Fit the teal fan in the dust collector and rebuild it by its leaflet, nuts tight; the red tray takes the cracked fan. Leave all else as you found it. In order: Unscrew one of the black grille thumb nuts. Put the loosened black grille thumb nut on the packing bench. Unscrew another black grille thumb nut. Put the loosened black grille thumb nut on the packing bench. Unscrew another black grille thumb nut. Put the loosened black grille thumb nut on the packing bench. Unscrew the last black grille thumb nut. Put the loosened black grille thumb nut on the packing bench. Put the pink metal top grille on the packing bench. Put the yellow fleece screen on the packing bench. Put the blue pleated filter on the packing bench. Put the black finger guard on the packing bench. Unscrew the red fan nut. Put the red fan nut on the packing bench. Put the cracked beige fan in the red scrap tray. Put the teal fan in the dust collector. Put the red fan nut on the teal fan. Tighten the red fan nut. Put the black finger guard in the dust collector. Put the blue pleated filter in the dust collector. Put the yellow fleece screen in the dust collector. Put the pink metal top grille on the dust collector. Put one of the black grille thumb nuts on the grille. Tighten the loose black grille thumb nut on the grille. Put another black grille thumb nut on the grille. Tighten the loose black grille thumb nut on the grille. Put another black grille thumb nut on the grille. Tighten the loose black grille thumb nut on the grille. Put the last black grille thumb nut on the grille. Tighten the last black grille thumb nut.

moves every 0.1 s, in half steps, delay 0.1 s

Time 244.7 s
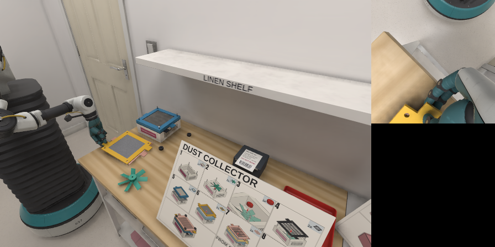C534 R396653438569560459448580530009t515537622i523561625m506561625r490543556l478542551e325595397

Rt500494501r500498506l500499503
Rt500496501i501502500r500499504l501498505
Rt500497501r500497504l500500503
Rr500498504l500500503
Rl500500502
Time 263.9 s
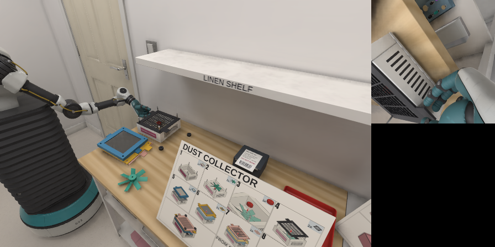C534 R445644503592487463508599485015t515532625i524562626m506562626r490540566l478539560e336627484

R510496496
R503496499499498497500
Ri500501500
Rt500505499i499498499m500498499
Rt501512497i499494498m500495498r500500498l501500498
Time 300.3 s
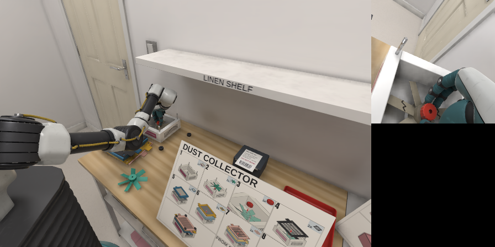C534 R463646476500600500441500580025t517527624i524566625m507568626r490541557l478541551e446608386

R495496498500596500500r500499506
R495498498500606500500l500500503
R496496500501610497500r500500504l500500502
R494496500499614498500l500500502
R496496500499614498500r499500502
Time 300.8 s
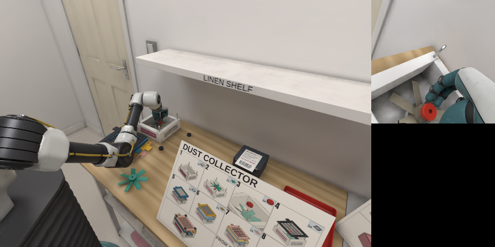C534 R462646476499600500527500596031t516524624i524570625m507570626r491540564l478540557e434621379

R496496500499612498500
R496496500499610498500t499505500i500495500m500494500l500500501
R496496502499602498500
R498496501497590499500m500494500
R497496499497572499500t500504500i500495500m500499499
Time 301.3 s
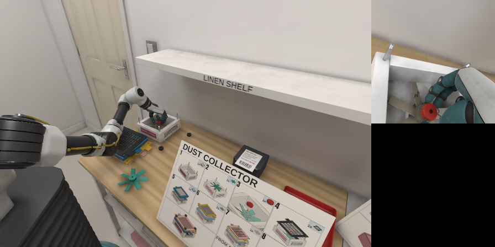C534 R462646476499600501595500532025t515527624i524567625m507566626r490540566l478540559e419613391

R497494497497542499500t500501500i499499500m500497499
R496496495500504500500t501509498i499496499m499493497r500501498l501500499
R496496495500462500500t502516495i498493498m499489496r500500497l501500497
R498496494500434500500t502521493i499490497m499487495
R498496496500416500500t502522492i498489496m500487495r500500497
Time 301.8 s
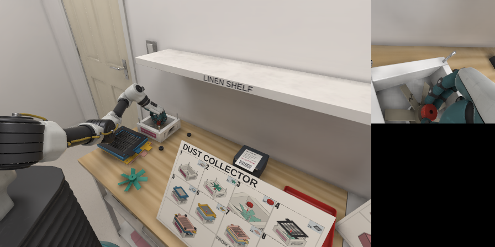C534 R462646477500600500600500510019t516531624i524564625m506565625r490540565l479540558e418607396

R498496496500404500500t501521492i498488496r500500497l501500498
R498496496500392500500l501500498
R498496496500388500500t500520492r500500497l500500498
R500496496501386502500l500500498
R501496497501384502500
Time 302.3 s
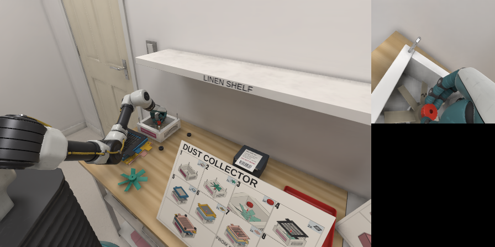C534 R462646476500600499566500576017t516532624i523564625m507565625r490540561l479540555e427621382

R501496497501386502500r500501497l500501498
R501496497501390502500
R501496497501400502500
R502494499501414502500i499490497m499488495r500501499l500501498
R502496499501428502500
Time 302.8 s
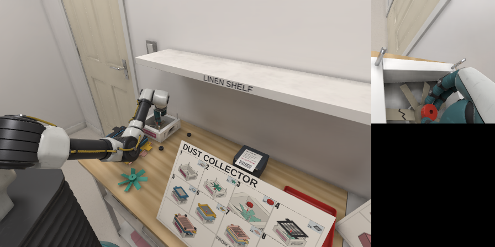C534 R462646476501600499465501594017t515531623i523563625m507564625r490541557l478541552e444613382

R500496500501436502500t500518494i499492497m499490496r500501499l500501499
R499494498501454502500t500508498i499497499m500496499l500500501
R499494498500478500500t500499500i499501500m501501500r500499501
R499494498500494500500t499497500i500503500m501503500r500499501
Rt499496500i500504500m500505500
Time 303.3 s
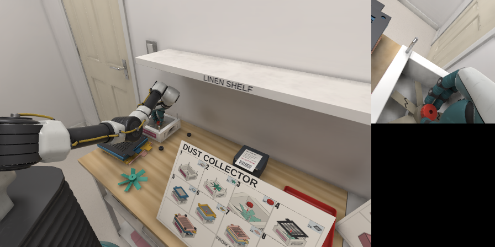C534 R463646476500600500427500568019t517530624i524564625m506564625r490541557l478541552e446599392

Ri500504500m500504500
Ri500502500m500503500l501499501
Rt500498500i500501500r500500503l501498503
R497496497500510500500t499498500i500501500r500499504l500499502
R498496494500532500500l501498503
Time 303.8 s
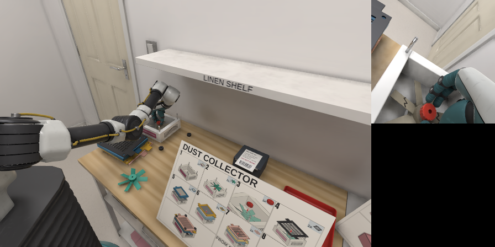C534 R463646476500600500426500568028t516526624i523568625m507569625r490541558l478540553e446598392

R497498493500552500500t500498501r500501504l501499504
R495496493502560499500r500501504
R495496498502572499500l500501503
R495496498500588500500r500500502l500500502
R495498498500600500500
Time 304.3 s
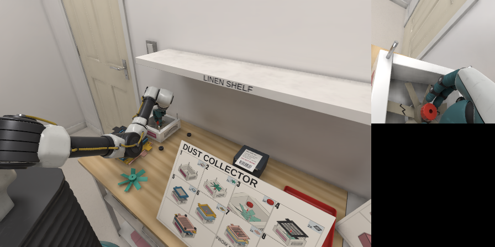C534 R463645476500600501462500592031t515523625i523569625m507570625r490541564l479539558e445613382

R495496498500608500500r500499501l500500501
R496498500500612500500
R496498500499612498500
R496498500499614498500
R496496500499614498500
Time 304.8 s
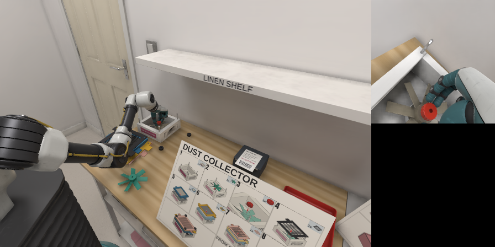C534 R462646476499600501553500585031t515523625i523569625m507570625r490540566l479539560e429622381

R496494502497608499500t500506500i500496501m500495500
R496494502497596499500
R497494499497586499500t500506500i500496500m500495500
R497496497499560498500t500502499m499499499
R497494497499528498500t500507497i500496498m499496498r500501499l500500499
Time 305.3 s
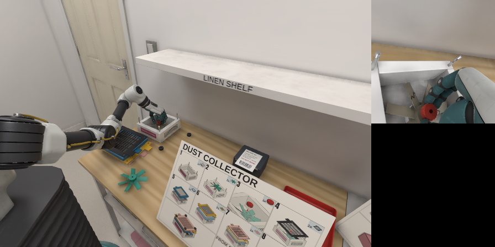C534 R462646476499600501599501511022t515529625i524566626m507566626r490540566l479539560e418608395

R497496497500486500500t501516495i499492498m499492497r500500497l501500497
R497496497500448500500t502519494i499490497m500490496
R498496496500424500500t502514496i499492498m500492497r500500497
R498496496500408500500t501515495i499491497m500491497r500500497l501500497
R498496496500396500500r500500497
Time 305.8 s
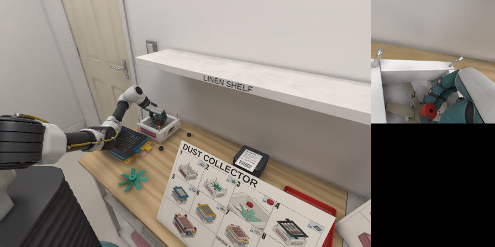C534 R462646476500600500596500529018t516532623i524565625m506565625r490540563l479539557e419613391

R498496496500388500500t500517495i498490497r500500497
R498496496500386500500t500517494r500500497l500500498
R499496498500386500500t501520493i498489497m500489496l500500498
R499496498500388500500t501521492i498488496r499501498
R499496498501390502500r499501498l500501498
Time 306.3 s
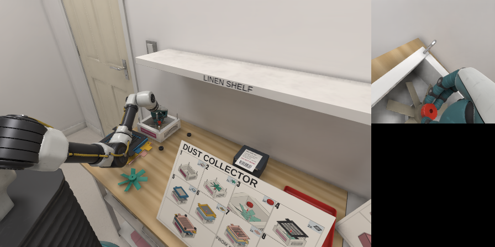C534 R462646476500600500540500592017t516532624i524565625m506565625r491540559l479539554e433621380

R499496498501394502500
R499496498501408502500
R499494498501420502500r500502499l500501499
R499496498501430502500
R497496499500444500500t501513496i499494498m500494498r500501500
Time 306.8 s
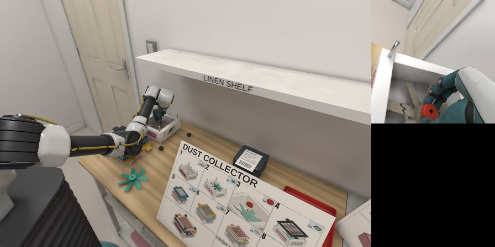C534 R463646476500600500447500585017t516532624i524564625m506564625r490541557l479540551e445609385

R497494497500470500500t500501500i500499500m500499500r500499500l500499501
R497496497500500500500t499498500i500502500m500502500
R498496496502534499500t499497500i500504500m500504500r500499500
R498496496502558499500t500497500i500504500m500505500
R496496495500568500500i500503500
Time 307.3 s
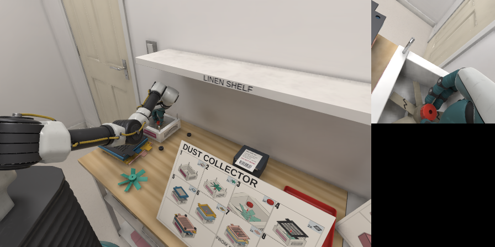C534 R463646476500600500434500575022t515528624i524566625m506566625r490541557l478540552e446604389

R495496498500582500500t500497500i500501500r500499502l501500502
R495498498500594500500i500501500r500498503l501500503
R495498498500604500500t500498500r500500506
R496496500500610500500t500498500r500500504l500499505
R496496500499612498500r500500503
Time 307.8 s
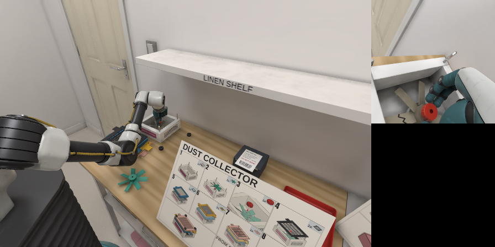C534 R462646476499600500504500600029t515525624i524569625m506569625r490539560l479540554e439619379

R496496500499612498500r500500502l500499504
R496496500499612498500r500500502
R497496499498614496500t500503500i500498500m500497500r500501503
R497496499498606496500t500504500i500497500m500495500
R496494502499592498500i500497500
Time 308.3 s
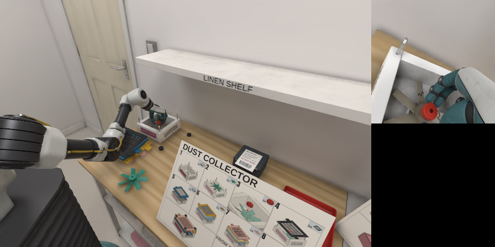C534 R462646476499600501586501551030t515524624i524569625m506569625r490540565l478539559e421617387

R497494499499576498500t500503500i500497500m500495500
R497494497499548498500t500503501i500496501m500499500
R497496497497512499500t499503500m500500499
R497496497498470501500t499500500i500501500m500497499
R498496494500438500500t500509497i499496498m500492497r500500499l500501499
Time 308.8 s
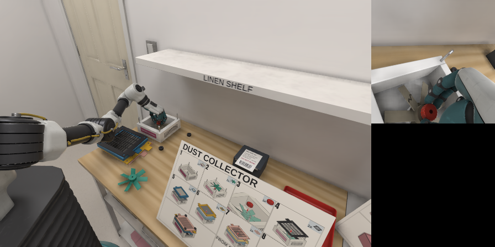C534 R462646477500600500600500500022t515529625i524565626m506567626r490540566l478539559e417604398

R498498494500418500500t502516494i498492496m499488496r500500497l501500497
R498496496500402500500t501513496i499493498m500491497l501501497
R499496498500392500500t500514496i499491498m500491497r500500497
R499496498502386499500t500515496i499491498m500491497r500500497l501501497
R499496498500386500500t500517494i499490497m500490496
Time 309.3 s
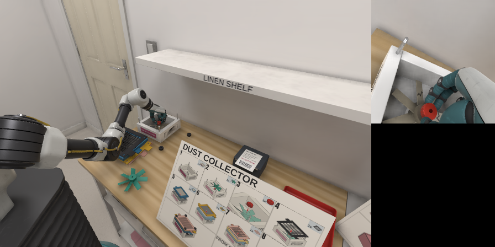C534 R462646476500600500574500567018t516531623i524565625m506564625r490540563l479539557e424619384

R498496496501386502500t501519493r500500497
R499496498501388502500t501521492i499490496m500489495r500500497l500500498
R499496498501392502500i498490497m499488495l500500498
R497496499501398502500r499501497l500500498
R497494499501410502500l500501498
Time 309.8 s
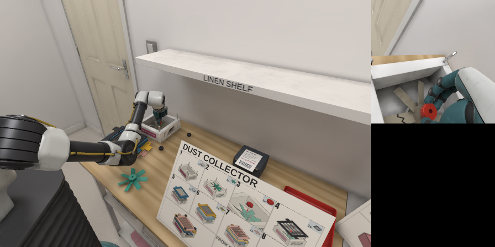C534 R463646476501600500485500599017t516531624i524564625m506563625r491540559l479540553e442617380

R497494499501424502500
R499496498500434500500t501519493i499491497m500491496r500501499
R498496496500454500500t500508498i500497499m500496499
R497494497500478500500t500499500i500501500m500501500r500500501l500499501
Rt499497500i500503500m500503500
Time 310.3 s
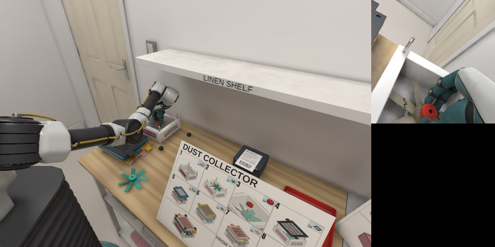C534 R463646476500600500429500570017t516531624i524564625m506563625r490542557l479541551e446600391

Rt500496500i500505500m500505500
R498496496502500499500i500504500
Rt500498500i500501500
Rt499498500i500501500m500502500r500499503l501499503
R498496496500510500500t499498500r500498503
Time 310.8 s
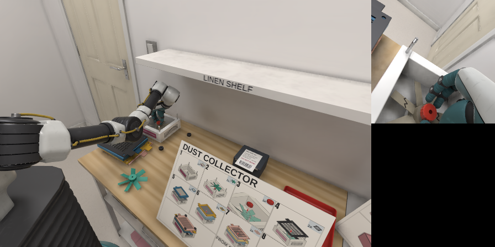C534 R463646476500600501427500568027t516526624i524569625m506568625r490541558l478540552e446599391

R498496496500534500500m501501500r500499505
R498496494500556500500m501501500r500500504l500501504
R496496495500566500500
R496496495500580500500r500501503l500500503
R495496498499594498500t500499500r500500502
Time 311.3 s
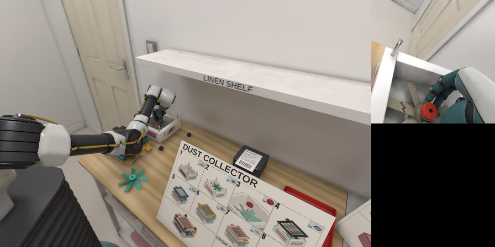C534 R463646476500600500453500588030t515525624i524570625m506570625r490540564l479540557e446611384

R495498498500604500500r500500502
R494496500500608500500l500500501
R496498500499612498500
R496496500499614498500
R496496500499612498500
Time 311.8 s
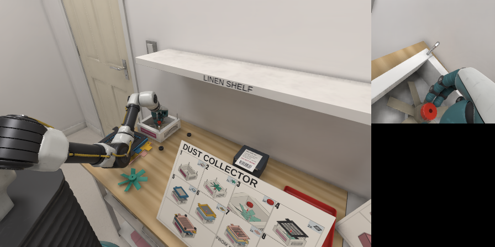C534 R462645476499600500531500595031t515524624i524570625m507570625r490540566l478539559e432621380

R496496502499614498500t500501500i500499500m500498500
R496496502499604498500t500503500i500496500m500495500
R496496500499592498500
R497496499497580499500t500503500i500496500m500495500
R497494497497552499500t500503500i500496500m499500500
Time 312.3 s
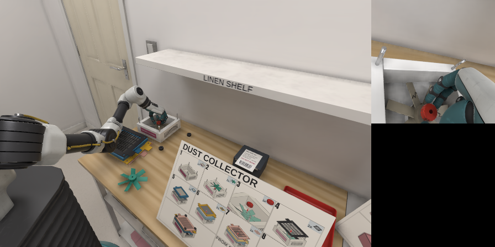C534 R462646476499600501598500521025t515526624i524567625m507566625r490540566l478539560e419611393

R497494497499516498500t500502501i500501501
R496496495500474500500t500499500i499500500m500498499
R498496494500442500500t500507498i499496499m500494498r500500498l501500499
R498496496500422500500t501514496i499492498m500490497r500500497l501500497
R499496498500406500500t502519494i499489497m500489496
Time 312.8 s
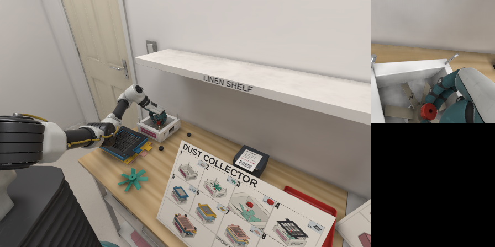C534 R462646476500600500598500518022t515529624i523566626m506565625r490540566l479539559e418610394

R499496498500394500500i499489496m500490496r500500497
R498496496500388500500t501512496i499492497m500493497r500500497l501500498
R498496496500386500500l501500498
R499496498500386500500t500513496r500500497l500500498
R499496498501386502500t501516495i498490498m500491497r500500497l500500498
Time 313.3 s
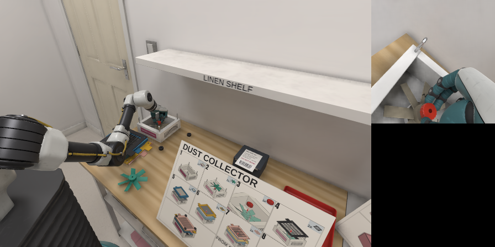C534 R463646476500600499546500589018t516531623i524565625m506563625r490540561l479539555e430621381

R498496496501392502500t501518494i498490497m500490496l500500498
R498496496501398502500t501520493i498489497r500501498l500501498
R498496496499410503500r500501498l500501498
R498496496499422503500
R498496496498432501500t501519494
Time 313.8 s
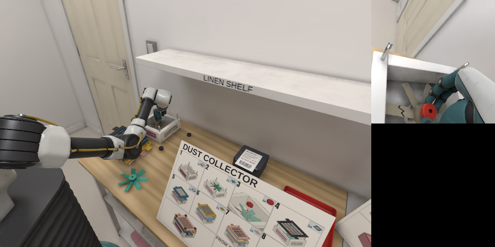C534 R463646476501600500456500590017t516531623i523565625m506563625r490540558l479540552e445611383

R498496496500448500500t501509497i500495498m500495498
R497496497500474500500t500499500i500501500m500501500r500500501l500500501
R498496494500508500500t500498500i500503500m500503500
R498496494500540500500t500496500i499504500m500504500
R498496494500558500500
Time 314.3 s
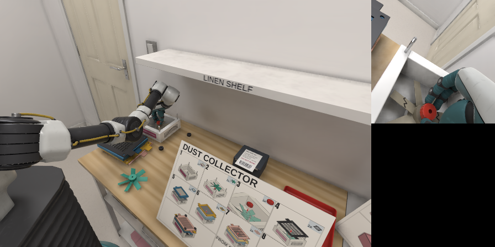C534 R463646476500600500429500571021t516529623i523566625m506564625r491541558l478540552e446601391

R497496497500568500500t500498500i500502500
R495496498500580500500m500501500
R495496498502594499500
R495496498501606497500t500499500m500501500r500500502l500500502
R496496500499612498500m500501500r500500503l500500503
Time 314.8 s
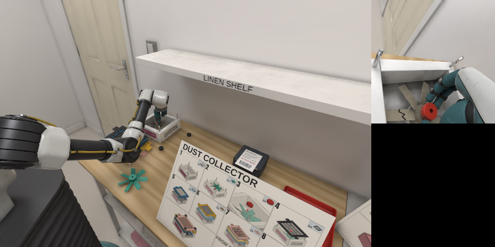C534 R463646476500600500486500599027t516527623i523569625m506568625r491541558l478540553e442617380

R494496500499614498500t500498501m500501500r500500504
R496496502499612498500r500500504l500500503
R496496502499612498500r499500503
R496496502499612498500t500504500i500496500m500496500r499500504l501499504
R496496500498602496500
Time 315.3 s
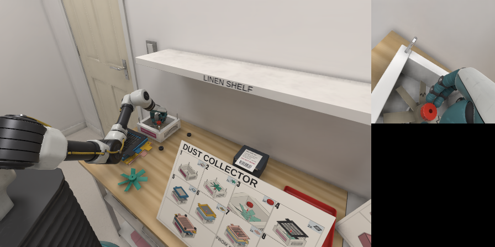C534 R462646476499600500576501565030t515525624i523569625m506569625r490540563l478540557e424619385

R497494499498592496500t499505500m500496500r500500502
R497494499499574498500t499504500i500496500m500496500
R497494497499544498500t499500500i501500500m500499500
R497496497500508500500t502510497i500496499m500495498r500500498l500500499
R498496496500468500500t503519494i499492497m499491496r500500497l500500497
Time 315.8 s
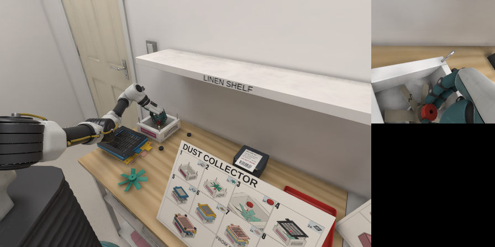C534 R462646476500600500600500500022t514529624i524565625m506566626r490540566l479539560e417604398

R498496496500438500500t504523492i498488497m499488495
R498496496500418500500r500500497
R500494496500404500500t501522492i498488496m500488495r500500497l501501498
R501496497500392500500i498487496l501501498
R499496498500388500500m500489496r500500497l501501498
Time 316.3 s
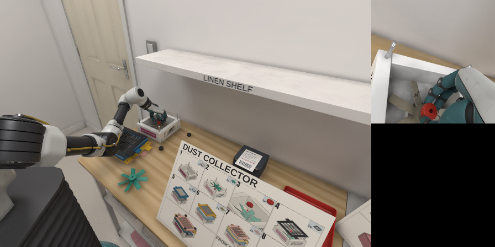C534 R462646476500600500586500551017t517532624i524564625m506564625r490540562l479540556e421617387

R499496498500386500500i498488496l500500498
R499496498501386502500r500501497l500500498
R501496497501386502500
R501496497501392502500t499522491r500501498l500501498
R499496498501400502500
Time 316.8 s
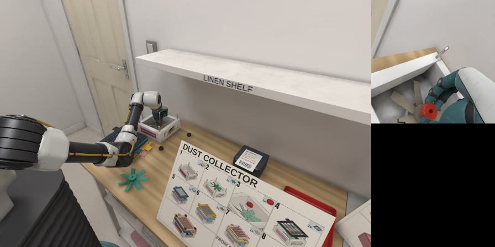C534 R463646476501600500502500600017t517531624i523564625m506563625r490541558l479540553e439619379

R499496498499414503500
R501496497499426503500t500522492r500501499l500501499
R499496498499434503500t500520493i499490497m500490496
R499494498500452500500t500509498i499495499m500496499
R498494496500478500500t500499500i500501500m500501500r500499501l500499501
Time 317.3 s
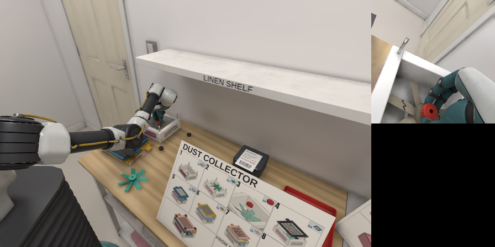C534 R463646476500600500434500575017t516531623i523564625m506563625r490542557l478542551e446603389

R498496496500494500500t500498500i500503500m500503500
Rt500496500i500505500m500504500
Rm500503500
Rt500497500m500503500
Rt500497500r500500502l500500502
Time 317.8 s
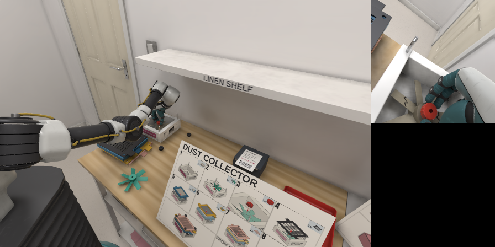C534 R463646476500600500426500568026t516527624i524569625m506567625r490541558l478541552e446598392

R497496497500508500500r500501505l501498503
R497494497500530500500t499498500r500499506l501498504
R496494495500552500500m501501500
R495494493500562500500r500499503
R494496496500572500500r500500502l500500502
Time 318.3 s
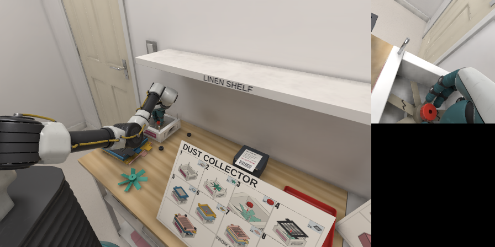C534 R463645476500600500441500581030t515524624i523569625m506569625r490540563l479539556e446606387

R495496498500586500500
R493496499500600500500r500500502
R495496498501608497500l500500502
R496498500499612498500
R496498500499612498500
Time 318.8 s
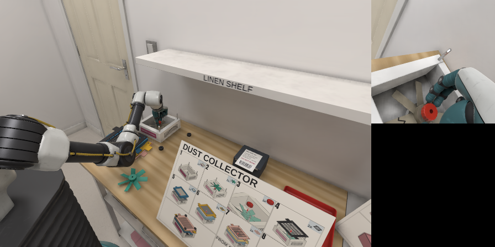C534 R462645476499600500516500599030t515524624i523569625m507570625r490540566l478539558e437620379

R496496502499612498500
R496496500499612498500
R496496502499608498500t500503500i500496500m500495500
R496496500498596496500
R497494499497588497500i500496500m500495500
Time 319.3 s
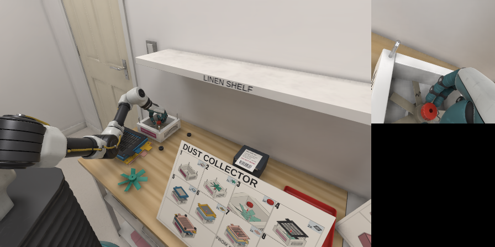C534 R462645476499600501591501542030t515524624i523569625m507569625r490540566l478539560e420615389

R497494499497560499500t500503501i500495500m499500500
R497494497500528500500i500501500
R496496495500486500500t500503501i500501500m500501500
R496496495500452500500t500501499i500498499m500498499
R498496496500430500500t501508497i499493498m500494498r500500498l501500499
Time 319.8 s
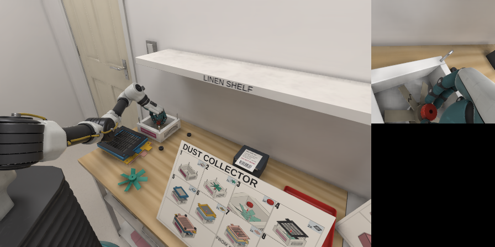C534 R462645476500600500600500503023t515529625i524566626m506567626r490540566l478539560e417605397

R498496496500414500500t501516494i499489497m500490496r500500497l501500497
R498496496500402500500t502523492i498486496m500487495
R498494496500394500500r500500497l501500497
R500494496500390500500r500500497l501500497
R500494496500390500500
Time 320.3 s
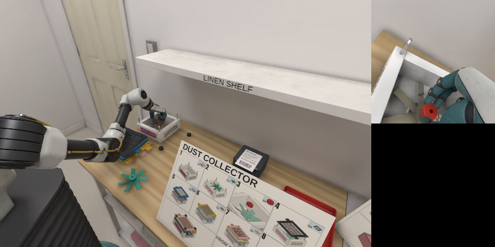C534 R462645476500600500569500572017t515532623i524564625m507565625r491540563l479539557e425620384

R499494498501390502500t503521492r500500497l500500498
R499494498501390502500r499500497l500500498
R501494497501394502500
R501492497501428502500r500501498l500501498
R499492498501466502500
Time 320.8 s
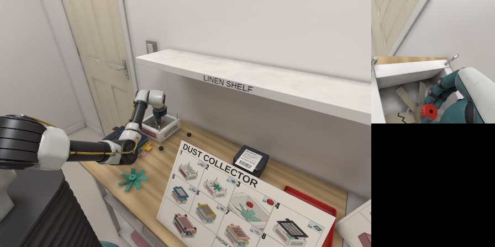C534 R462645476501600500480500598017t515532623i524563625m507565625r490539559l479539553e442616380

hold
Rr499501499l500501499
hold
hold
R499468498t504521492r500501499l500501499
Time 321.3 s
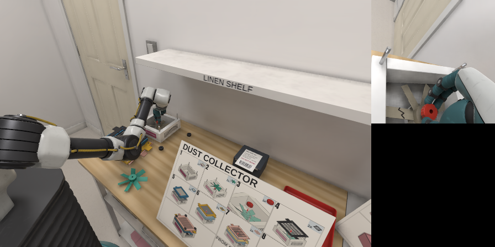C534 R462644476500600500465500594017t515532623i524563625m507565625r490541557l479541552e444614382

R499438498
R497418499
R496422495m499489496r500502499
R495434489500504500500
R493454479500508500500
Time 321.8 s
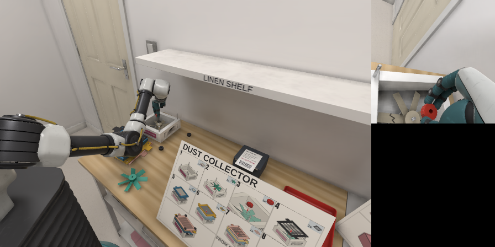C534 R462631476500600500466500594017t516532623i524564625m507565625r490542556l478542551e446610384

R488468466498514501500
R484476457498518501500
R484482450500524500500
R483484444500526500500
R481488434500532500500t501521492i498487496
